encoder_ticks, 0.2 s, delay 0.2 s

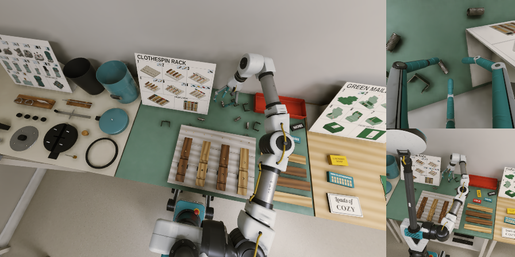R joints 113 17 -86 35 -76 99 151, 780 -76 869, -9 25 -97, 65 75 13, 61, tips 0 -37 199, 32 19 199, -32 18 199. Torso joints 151. Base. Camera 283 6 1633, 35 7 -93, 18 -98 0
3336,2241,1070,2444,1182,3172,3761,61,0,-37,199,32,19,199,-32,18,199,151,0,0,2048

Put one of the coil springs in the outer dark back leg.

3306,2260,1068,2481,1176,3144,3759,62,0,-38,200,32,19,199,-32,18,199,151,0,0,2048
